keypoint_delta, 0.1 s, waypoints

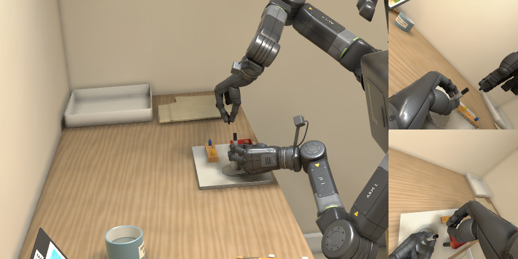R 62 577 1702, 0 100 0, -81 0 59, 0, tips 15 38 124, 24 51 126, 6 54 125, -10 42 57, -22 41 52. L 78 658 1667, -56 9 83, 83 0 56, 6, tips 15 -35 124, 23 -56 126, 5 -57 125, -10 -43 56, -22 -42 51. Base. Camera 741, -2 34 94, 100 6 0

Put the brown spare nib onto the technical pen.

R510503476500499498503499502t501507498i499497499m501496499r500499501l500500500 L500500501495501495506501503t502480493i498513495m500508496r500501500l501502501 B500500500
